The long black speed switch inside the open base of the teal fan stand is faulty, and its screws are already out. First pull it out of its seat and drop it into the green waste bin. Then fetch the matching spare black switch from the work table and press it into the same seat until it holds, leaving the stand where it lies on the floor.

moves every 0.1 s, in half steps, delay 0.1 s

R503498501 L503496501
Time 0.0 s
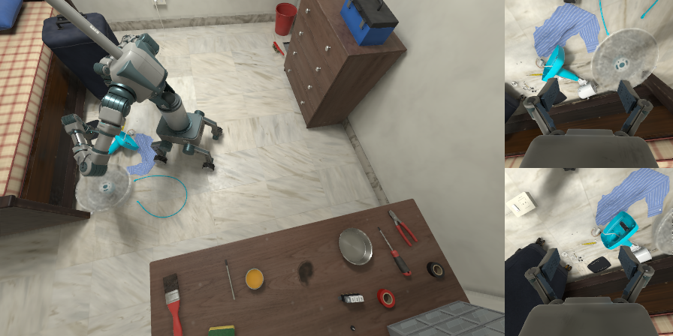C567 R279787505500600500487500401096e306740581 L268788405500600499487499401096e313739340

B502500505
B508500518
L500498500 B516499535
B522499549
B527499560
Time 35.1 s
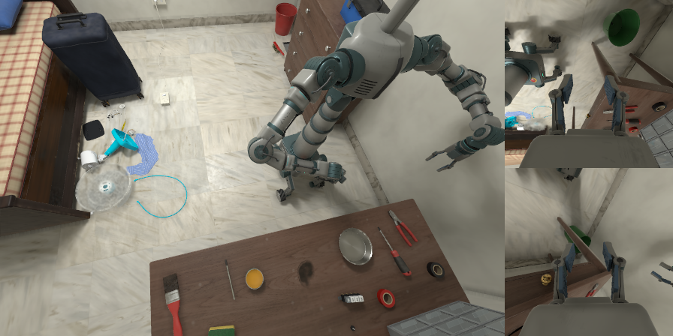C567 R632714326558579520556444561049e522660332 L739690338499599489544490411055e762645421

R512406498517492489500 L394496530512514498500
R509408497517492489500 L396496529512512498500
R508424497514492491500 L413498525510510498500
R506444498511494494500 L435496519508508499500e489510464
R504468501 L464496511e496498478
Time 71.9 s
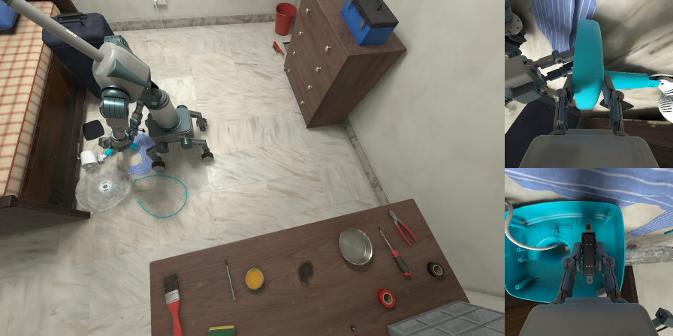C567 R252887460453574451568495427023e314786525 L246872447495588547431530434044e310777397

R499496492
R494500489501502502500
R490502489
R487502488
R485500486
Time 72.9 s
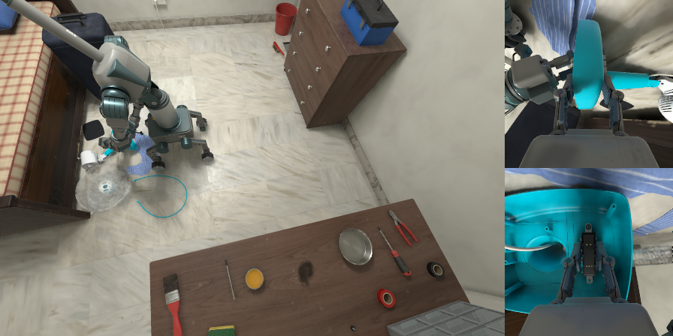C567 R247889455452573452567495426023e309785516 L246872447494588547431530434044e310777397

R490502491
R491502493
hold
R497500497
R500500500
L506496504503500497500
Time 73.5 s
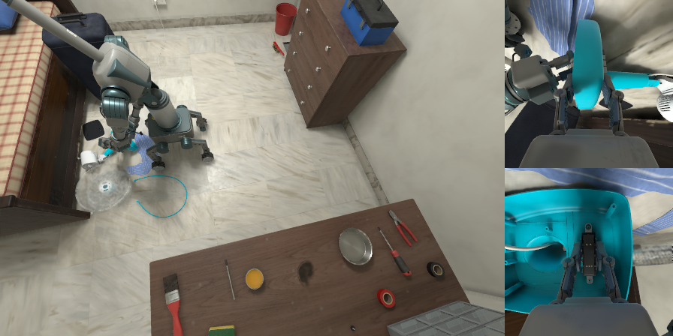C567 R246889454452573452568495426023e308785515 L246872447494588546431530434044e310777397

hold
hold
hold
R500500500500502500522 L506496504503500497535
hold
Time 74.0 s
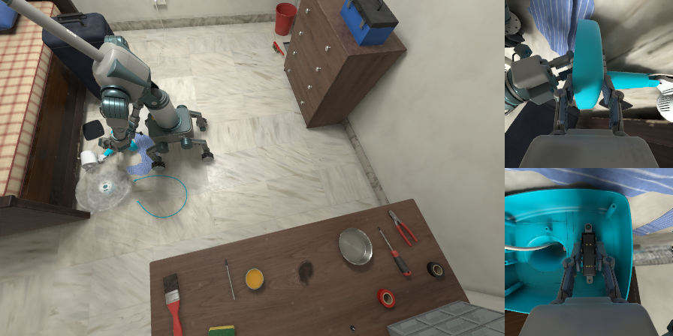C567 R246889454452573452568495426024e308785515 L246872447494588546431530434044e310777397

hold
R500494500
L500494500500500500500
hold
R513490512 L503478490
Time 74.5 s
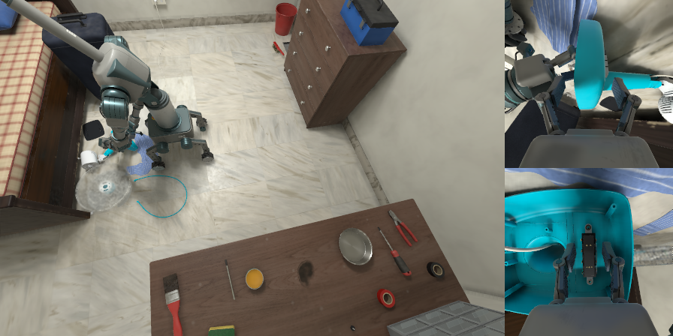C567 R246890454452573452567495426045e308785514 L246872447495588547431531434079e310777397

R536480534 L505446473
R551468548 L507422461
R550456546 L509416459
R546446541 L509416459e519490429
R543438536498498501500 L508416457
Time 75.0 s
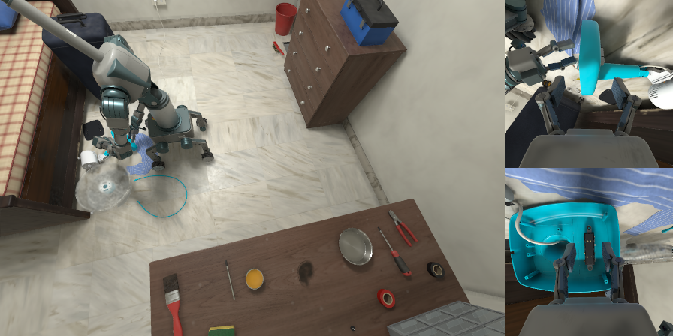C567 R257881465452574452567495426045e323784534 L248853438494588547431531434079e318777379

R531450527 L505434466
R515474512 L503466484
hold
hold
hold
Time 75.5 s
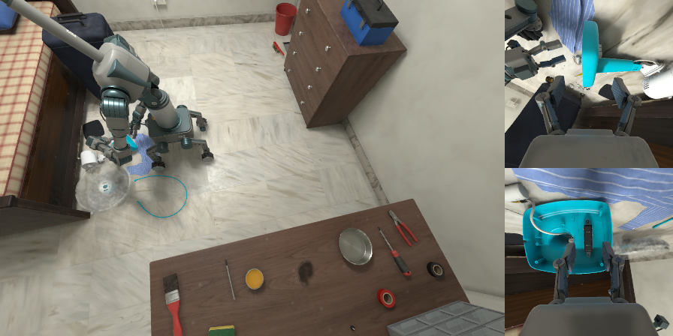C567 R262875469452573452567495426045e328782542 L248845433495588547431531434079e320775373

hold
hold
hold
L500496500
hold
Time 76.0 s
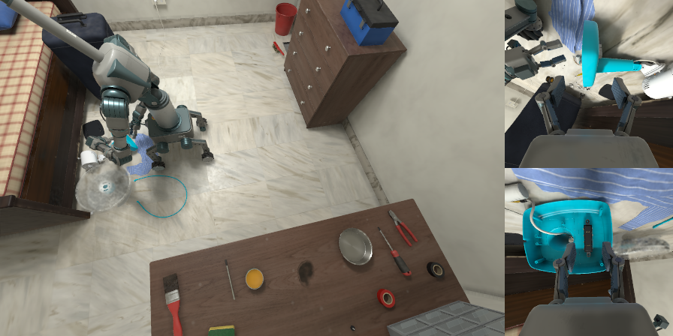C567 R262875469452573451567495426045e328782542 L248845433495588547431531434079e319775373

L500498500
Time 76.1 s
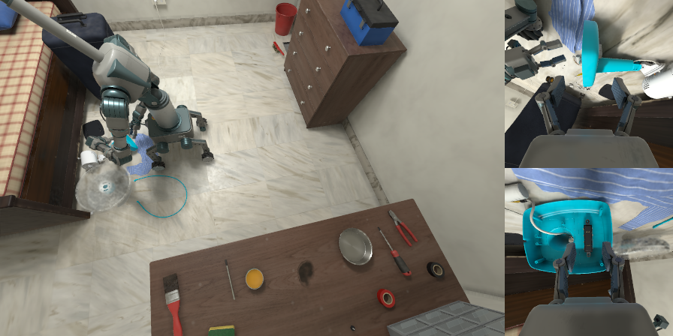C567 R262875469452573451567495426045e328782542 L248845433495588547431531434079e319775373

L500498500
done
